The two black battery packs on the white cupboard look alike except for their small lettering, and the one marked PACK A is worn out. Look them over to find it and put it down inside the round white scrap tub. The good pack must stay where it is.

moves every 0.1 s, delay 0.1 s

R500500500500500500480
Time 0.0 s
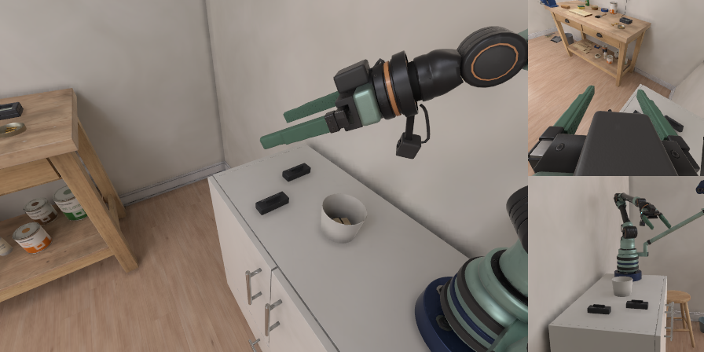C539 R504543334421549536542501591080

R501504503501499497500
R502510509504498492500
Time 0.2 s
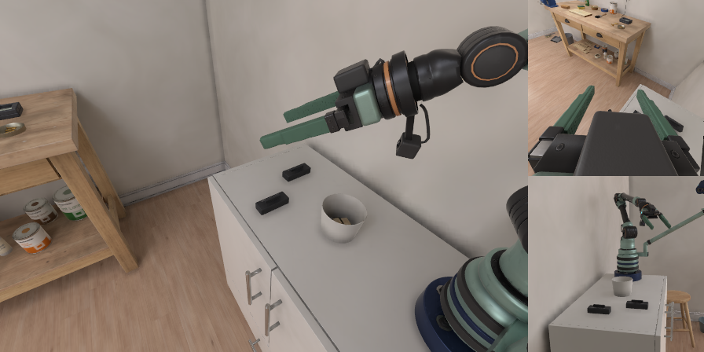C539 R504543334421549536542500591068

R504518516506497486500
R506526522508495480500
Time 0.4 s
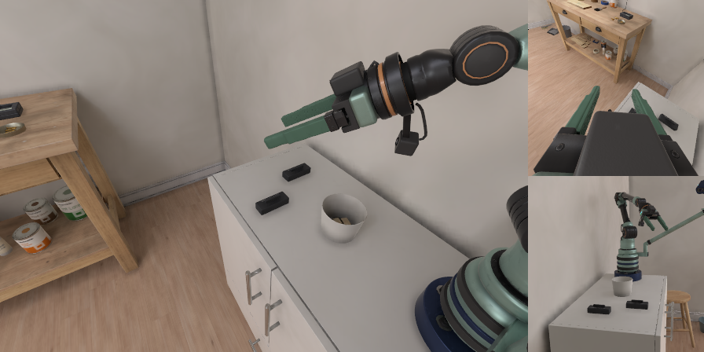C539 R504546336424554537540494591060

R508533527509493476500
R509538530509490474500
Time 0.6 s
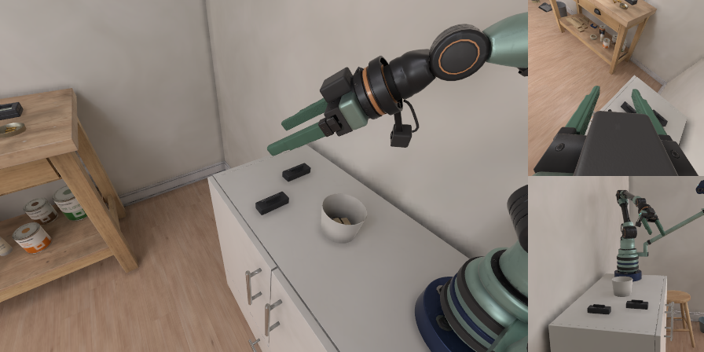C539 R506552341432563537534483592060

R509542531508488474500
R510545532507485474500
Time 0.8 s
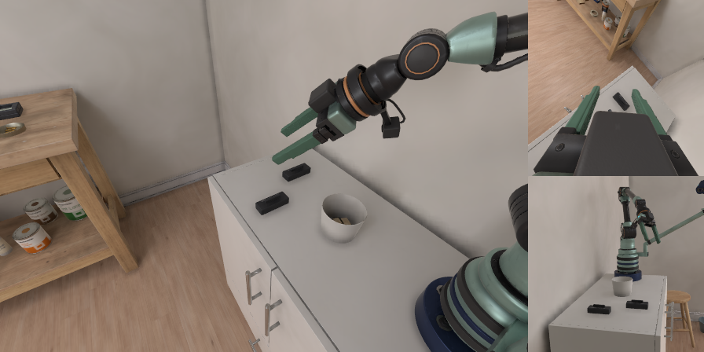C539 R507560347442573536523472593060

R510548532506484476500
R510550530505482478500
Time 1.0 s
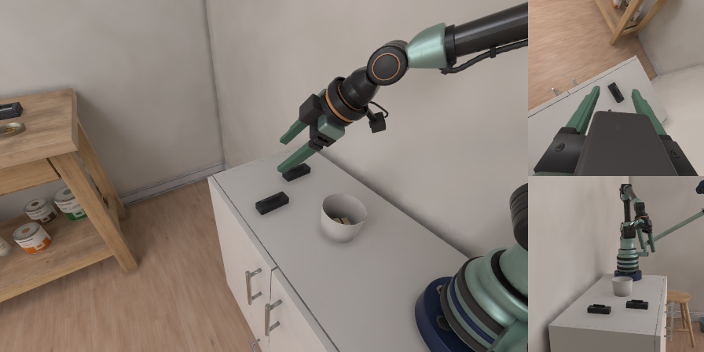C539 R509570354452581534506465593060

R509551528504481480500
R508552526503481483500
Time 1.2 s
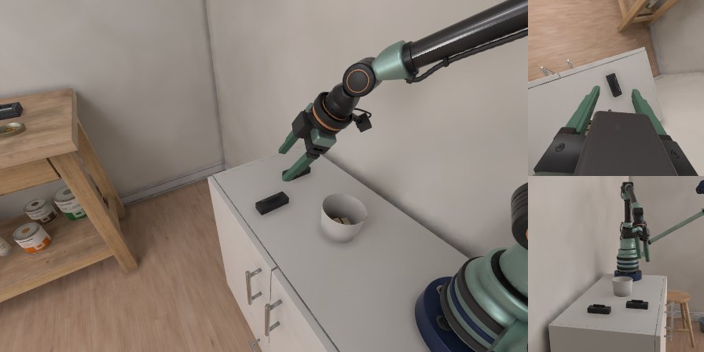C539 R510581359461587531488462592060

R507549523503483487500
R506544519504484490500
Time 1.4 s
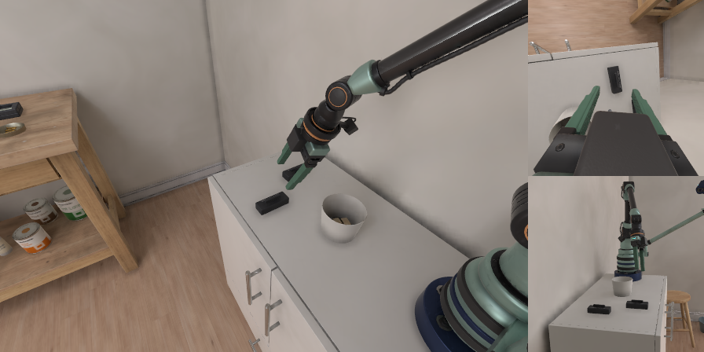C539 R512592365468591528471463588060

R504536514503487493500
R503528511503491496500
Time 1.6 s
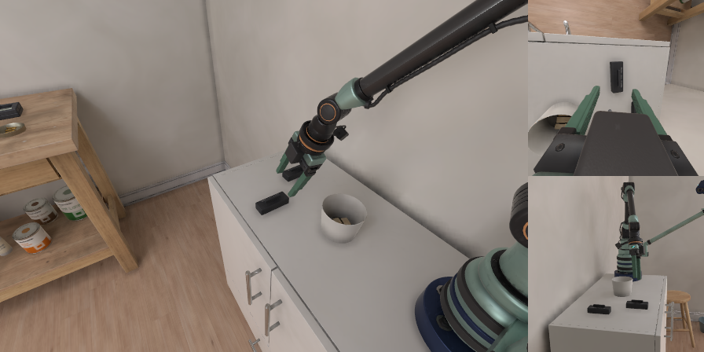C539 R513600368471592526459463584060

R502518507502495498500
hold
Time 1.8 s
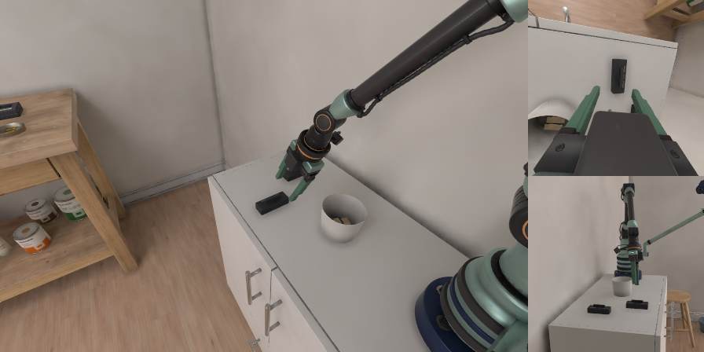C539 R513606370472592526454463581060

hold
hold
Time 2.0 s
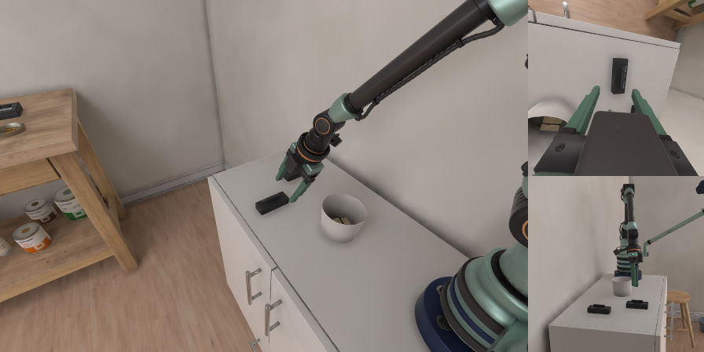C539 R513607370472592526453463580060

hold
R497506504498500498492
R494513508497500496500
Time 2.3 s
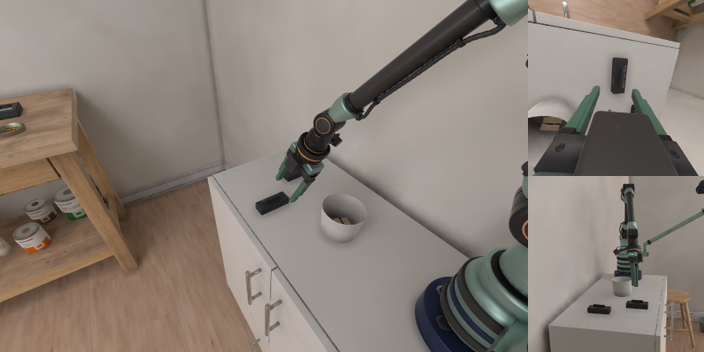C539 R513607370472592526453463580060

R491522512496500495500
R490527513495500495500
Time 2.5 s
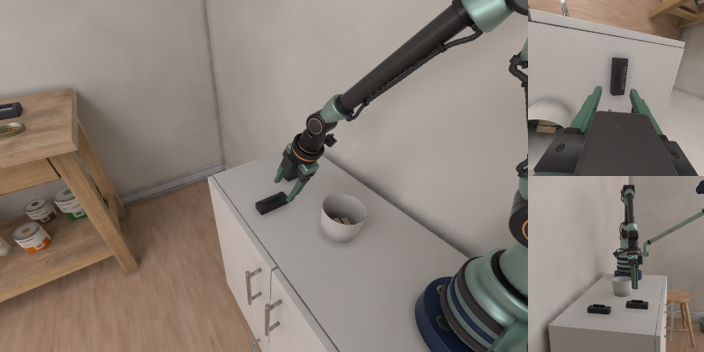C539 R511610373476594524452467581052

R491528512496500496500
R493526509498500498500
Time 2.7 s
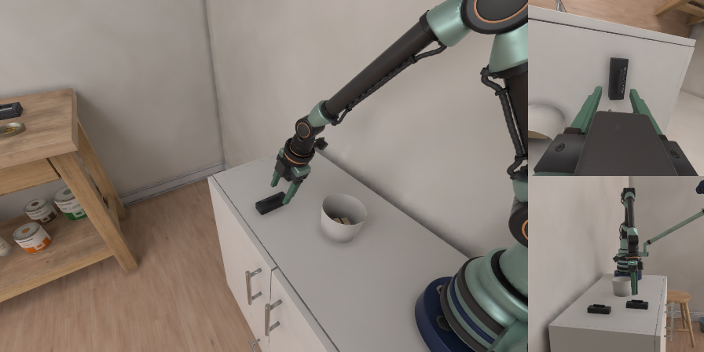C539 R509616375479596520450472582052

R495521506499500499500
R497515504
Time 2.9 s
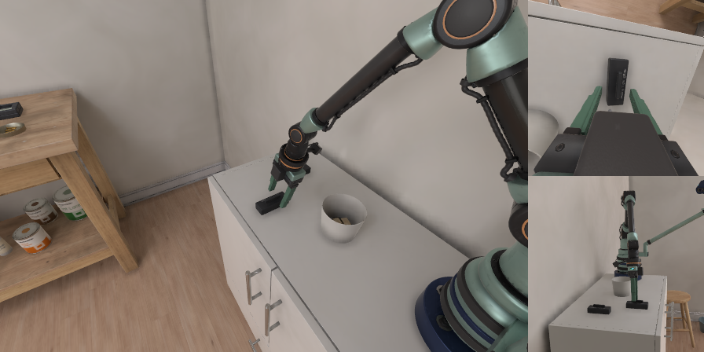C539 R508622377481596519450474583052

R498507502
hold
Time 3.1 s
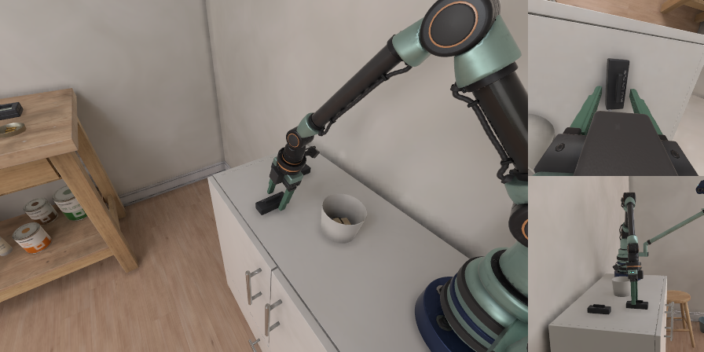C539 R507624378481596518450474583052

hold
R500500500500500500460
R500500500500500500460
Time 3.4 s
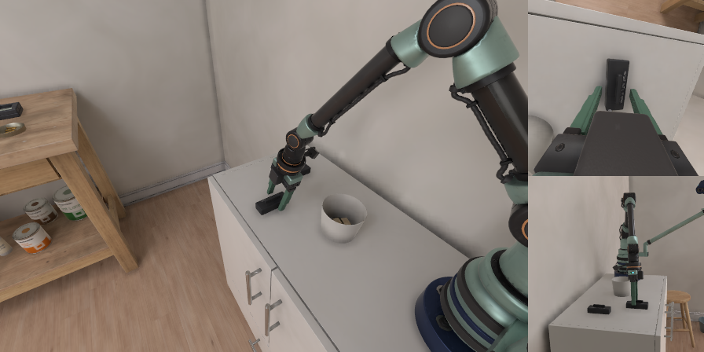C539 R507624378481596519450474583052

R500500500500500500460
R500500500500500500490
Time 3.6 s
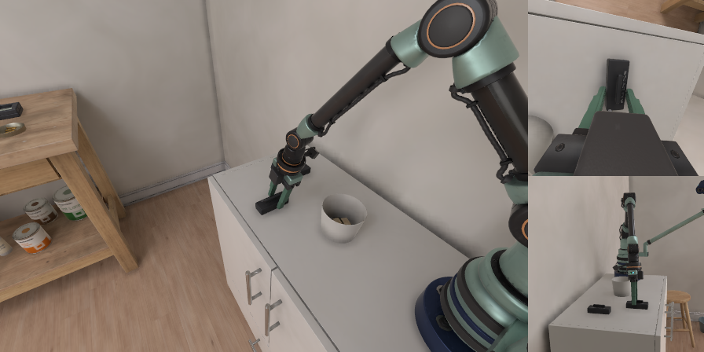C539 R507624378481596519450474583038

R500500500500500500490
R500500500500500500490
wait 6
R501490500
R502479499499502499500
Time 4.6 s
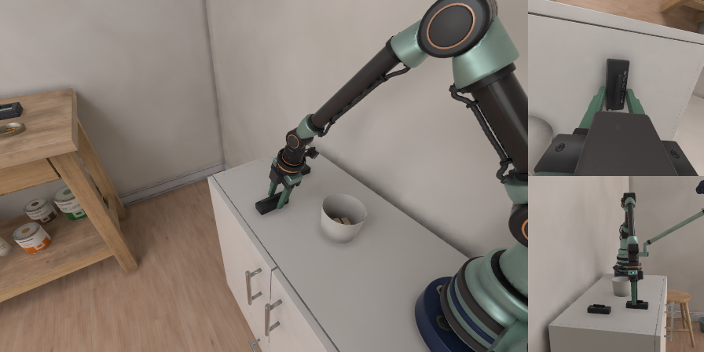C539 R507624378481596519450474583037

R506468496495508498500
R511462493492514496500
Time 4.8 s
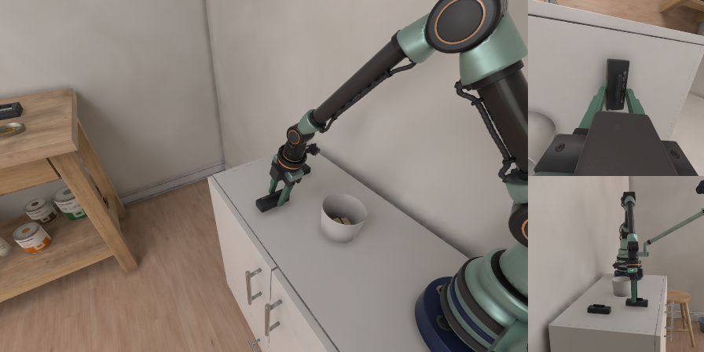C539 R508620378481597518451475583037

R517463490490520495500
R520468488488524493500
